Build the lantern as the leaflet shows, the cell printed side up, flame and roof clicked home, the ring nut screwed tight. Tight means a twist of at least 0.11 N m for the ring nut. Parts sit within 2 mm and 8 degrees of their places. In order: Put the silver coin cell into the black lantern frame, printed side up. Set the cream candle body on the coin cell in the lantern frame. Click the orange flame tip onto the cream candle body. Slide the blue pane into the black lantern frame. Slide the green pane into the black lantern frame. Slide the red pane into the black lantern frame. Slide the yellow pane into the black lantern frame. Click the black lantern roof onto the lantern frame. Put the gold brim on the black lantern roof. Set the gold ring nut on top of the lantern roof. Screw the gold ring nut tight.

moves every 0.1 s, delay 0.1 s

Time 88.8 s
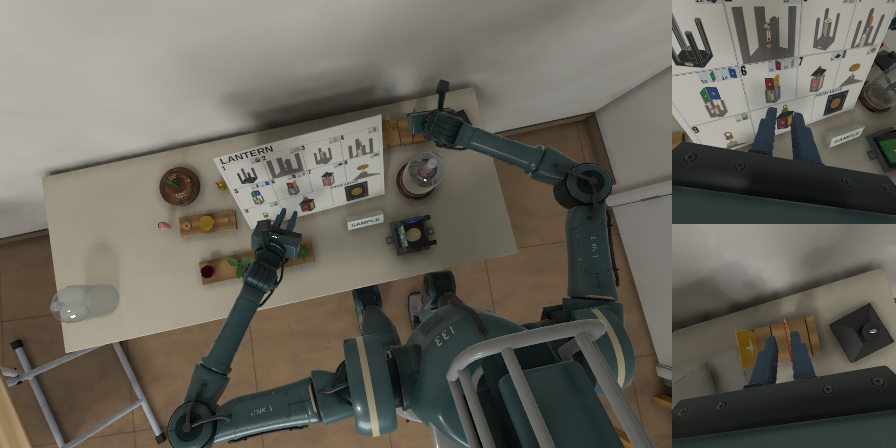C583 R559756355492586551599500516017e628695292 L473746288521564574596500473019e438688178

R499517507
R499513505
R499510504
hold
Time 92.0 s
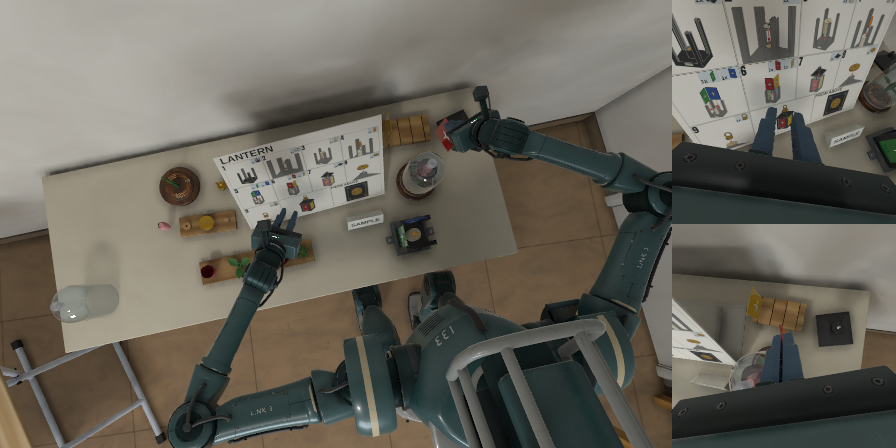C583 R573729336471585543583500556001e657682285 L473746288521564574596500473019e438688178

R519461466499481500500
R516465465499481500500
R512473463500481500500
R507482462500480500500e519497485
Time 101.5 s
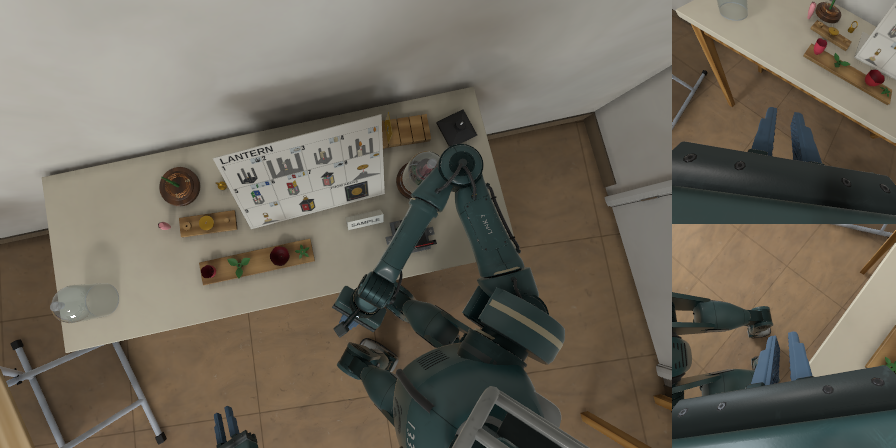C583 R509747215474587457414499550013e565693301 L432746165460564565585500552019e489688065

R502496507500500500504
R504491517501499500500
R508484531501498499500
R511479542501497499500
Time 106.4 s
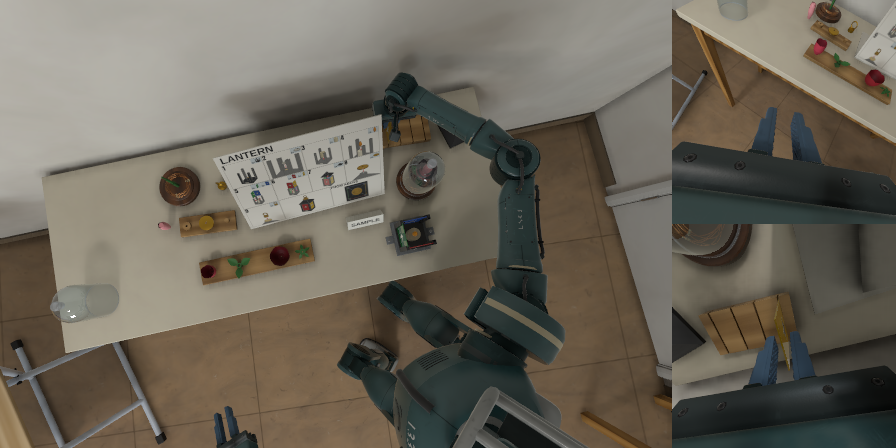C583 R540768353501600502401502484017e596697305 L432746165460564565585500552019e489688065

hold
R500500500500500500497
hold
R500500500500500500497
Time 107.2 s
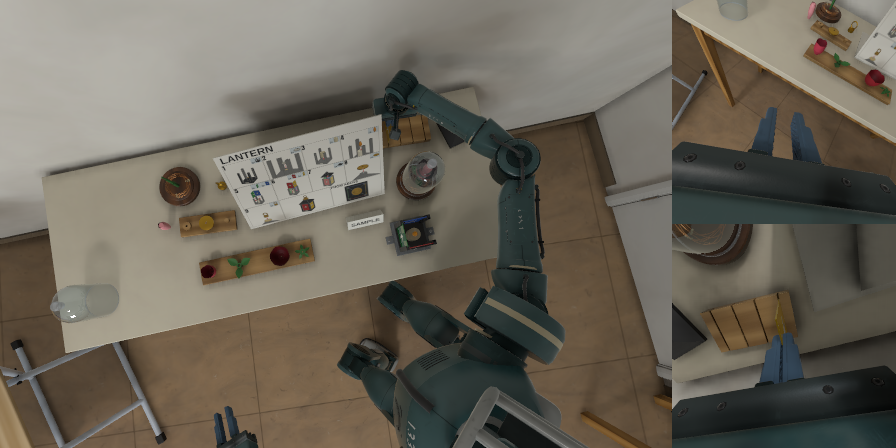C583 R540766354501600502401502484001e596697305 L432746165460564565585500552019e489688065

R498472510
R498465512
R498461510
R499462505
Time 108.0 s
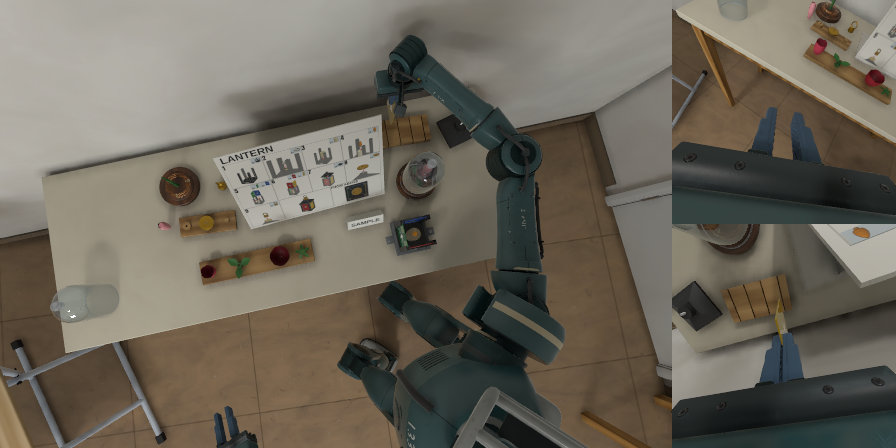C583 R539741359502600502401502485001e592689305 L432746165460564565585500552019e489688065

R500499500
hold
hold
L498500492500498500500
L496500481500496500500
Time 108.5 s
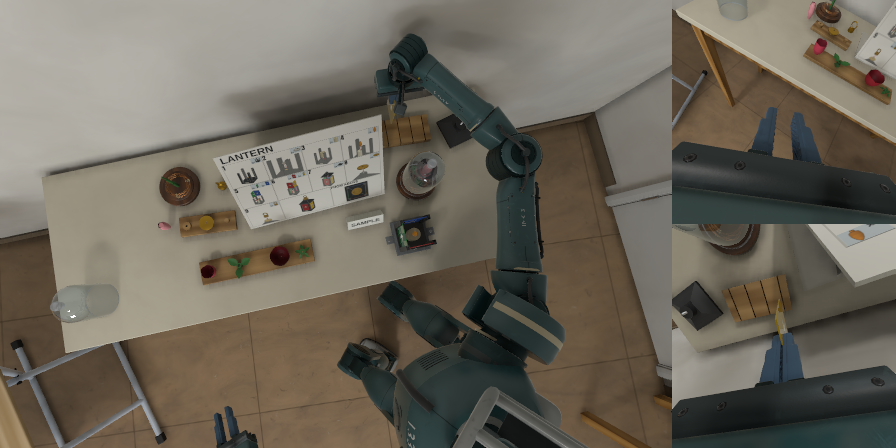C583 R539741359502600502401502485001e592689305 L432746164460564565585500553019e489688065

L493501465500494500500
L490502454500492500500
L489501453500491501500
L490500459500492501500
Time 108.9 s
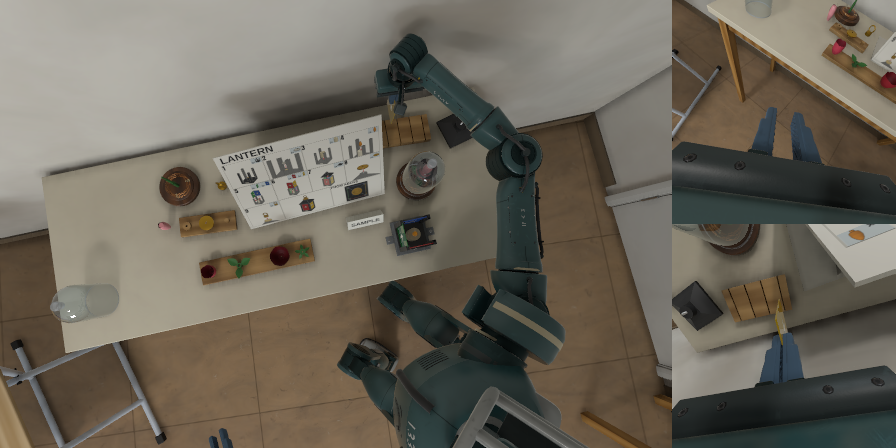C583 R539741359502600502401502485001e592689305 L429746149454564561580500561019e497683061

L492500470500494500500
L495501481500496500500
L498500491
hold
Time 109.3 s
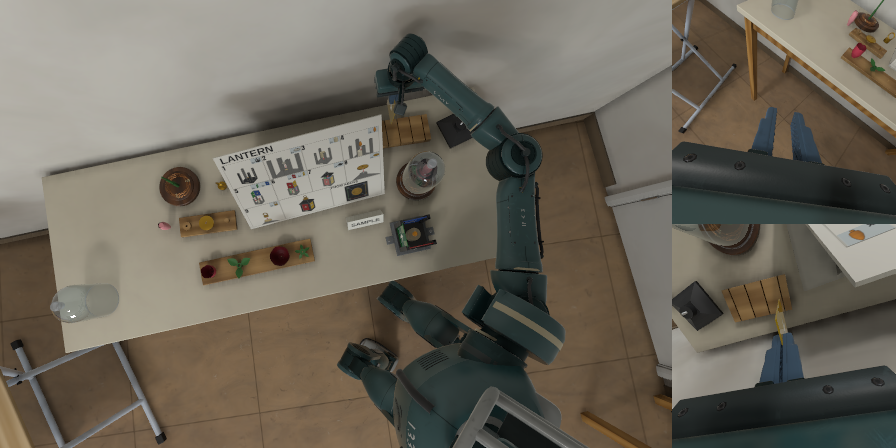C583 R539741359502600502401502485001e592689305 L426747137449564557575500567019e504678059

L500500500
hold
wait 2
B500500498
B502502491
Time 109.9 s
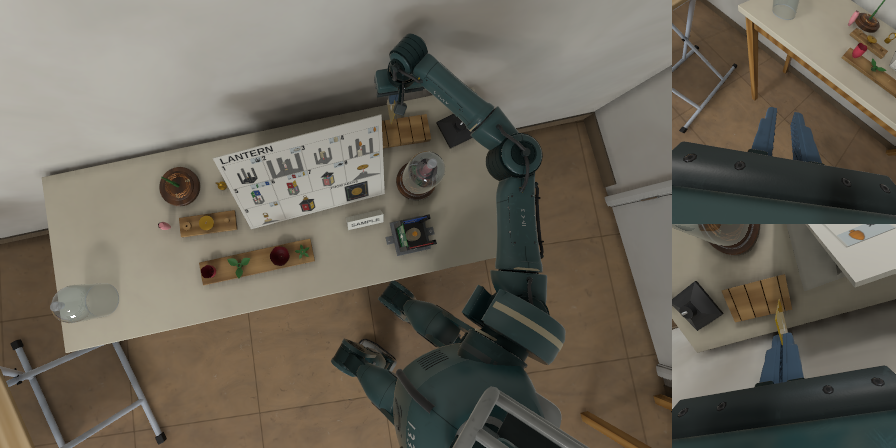C583 R539741359502600502401502485001e592689305 L426747137449564557575500567019e504677059

B504505482
B505508472
B507510463
B509512454
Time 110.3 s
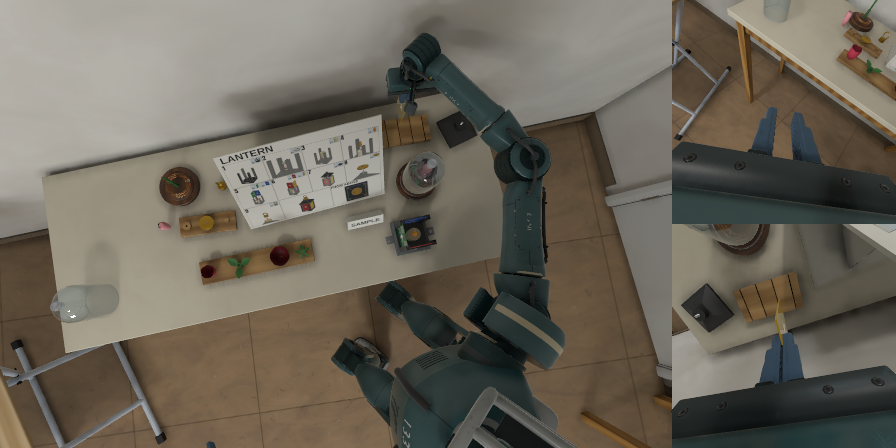C583 R548741360502600502400502491001e596689303 L421747145453564560579500562019e497677062

B510514446
B512516438
B513517432
B514518427
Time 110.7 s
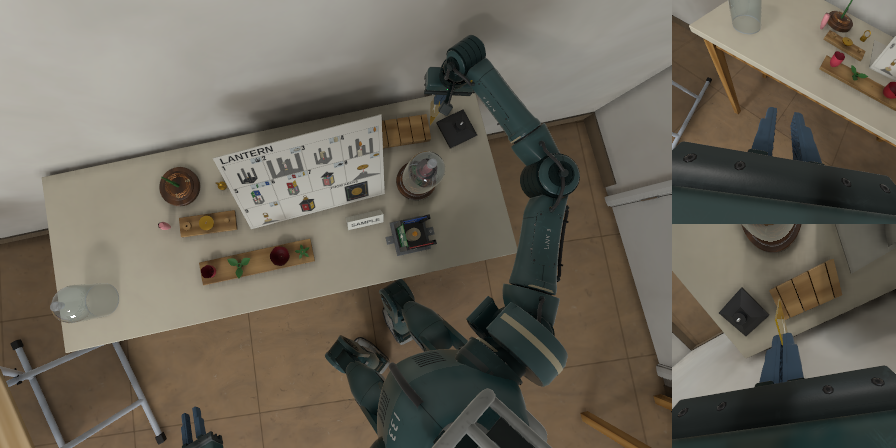C583 R572741358502600502400502508001e609689295 L411746168463564568588500548019e473677072

B515520423
B516521420
B516521418
B517521417
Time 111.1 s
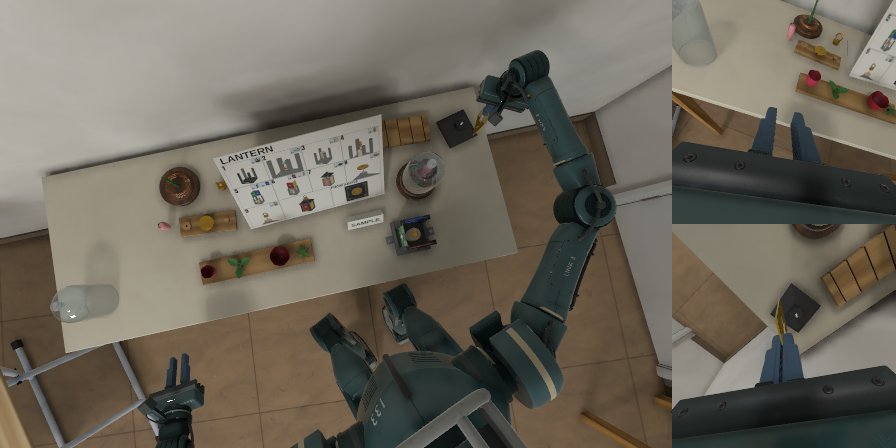C583 R604741350502600501405502530001e626689280 L404747201480564574596500526019e443677093

B517521417
B516520419
B515519422
B514519426
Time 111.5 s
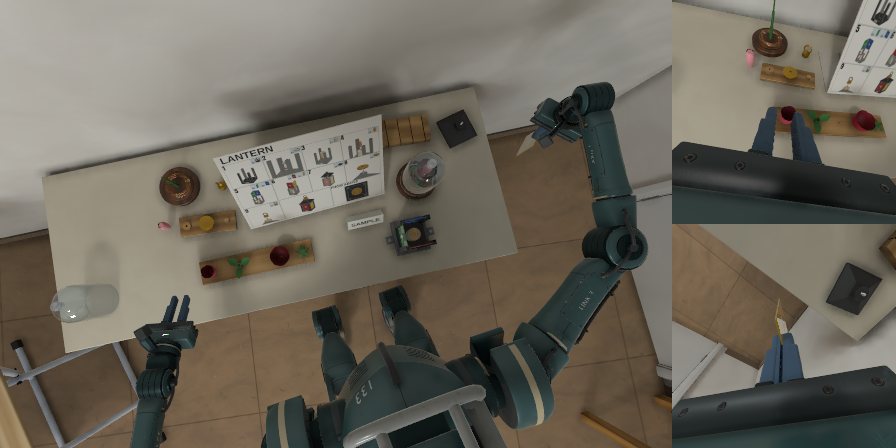C583 R635741333503600500415502552001e639689260 L405747237498564577600500502019e417677123

B513518431
B512516437
B511514443
B510513451
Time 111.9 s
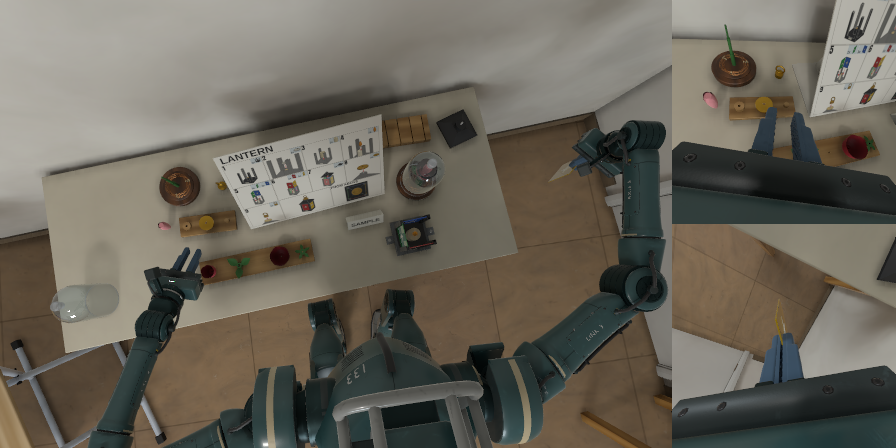C583 R657741314503600500427502568001e647689241 L412747266514564576598500482019e401677153

B508511459
B506508469
B504506478
B502503488
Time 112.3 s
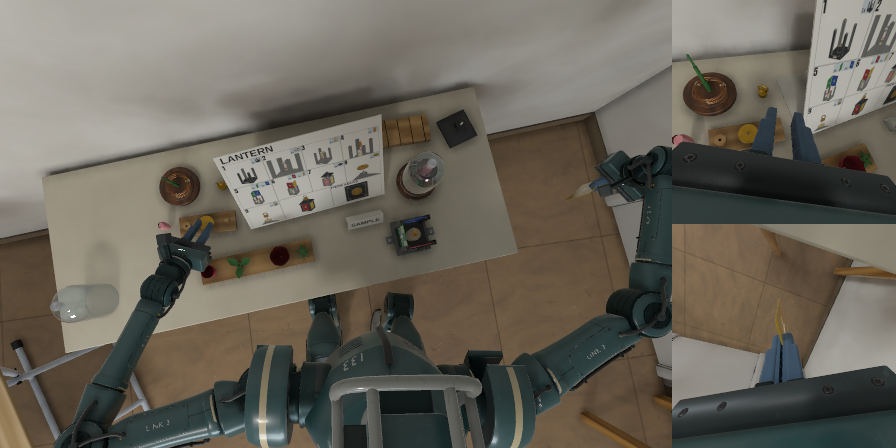C583 R667741302503600500435502576001e649689229 L419747281522564574596500471019e394677173

hold
hold
hold
hold
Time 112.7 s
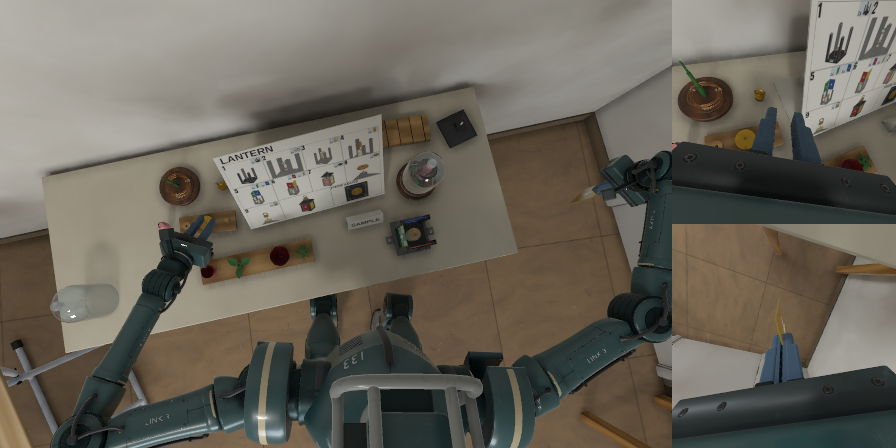C583 R669741300503600500436502577001e649689227 L420747283523564573595500470019e393677176

hold
R500504500e500504500 L500504500e500504500
R500512500e500512500 L500512500e500512500
R500521500e500520500 L500521500e500519501
R500526500e500523500 L500526500e500523502
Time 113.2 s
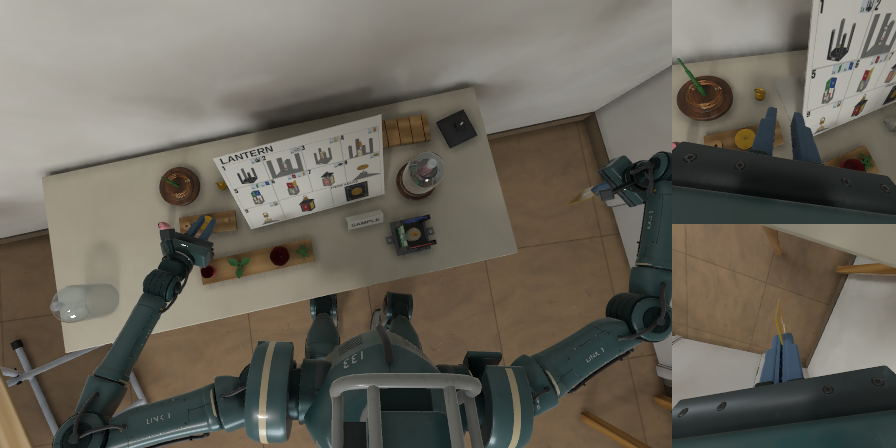C583 R669743300503600500436502577001e649691227 L420749283523564573595500470019e393680176

R500526500e500524500 L500526500e499524501
R500521500e500521500 L500522500e500521501
R500516500e500519500 L500516500e501519499
R500509500e500513500 L500509500e501514497
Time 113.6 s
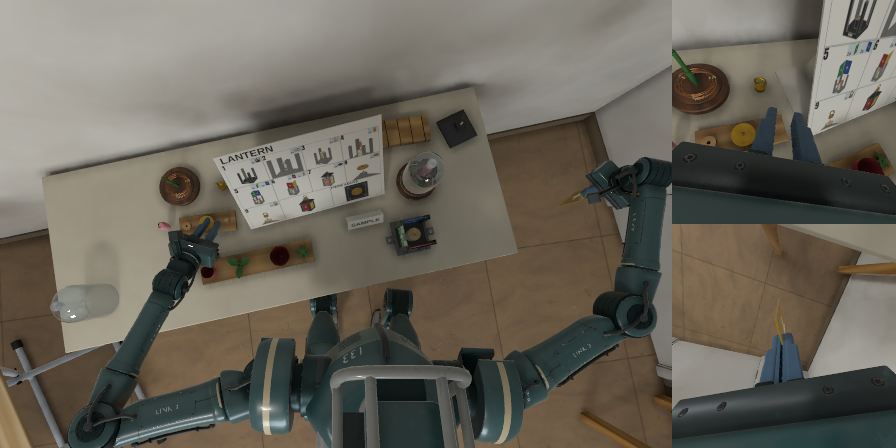C583 R668753300503600500436502577001e649701227 L420759283523564573595500470019e393689176

hold
R500499500
hold
hold
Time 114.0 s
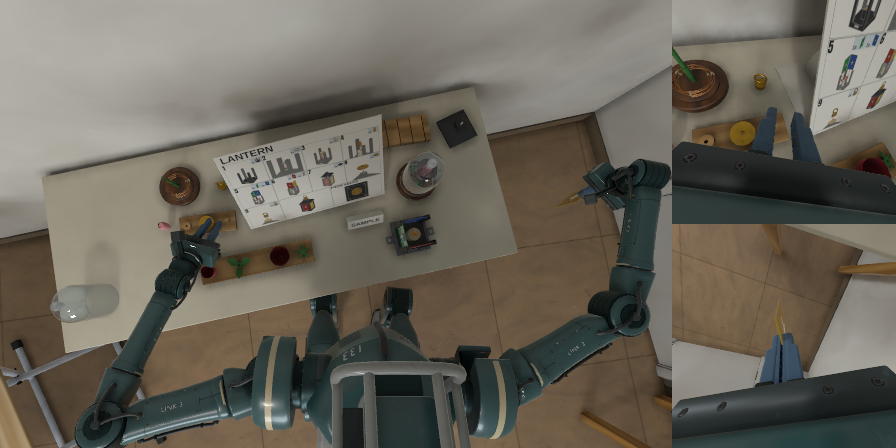C583 R669755300503600500436502577001e649704227 L420761283523564573595500470019e393693176

R495499499500503500500
R489498497500506500500
R480495495500511500500
R473493493500516501500
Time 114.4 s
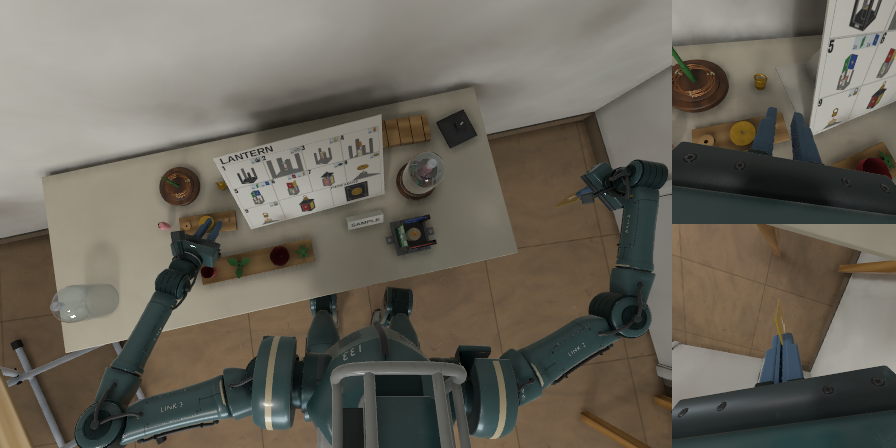C583 R666755300503600500439502579001e650704226 L420762283523564573595500470019e393693176

R469492493499518501500
R468492492499519500500
R467492492499519500500
R467491492499519501500
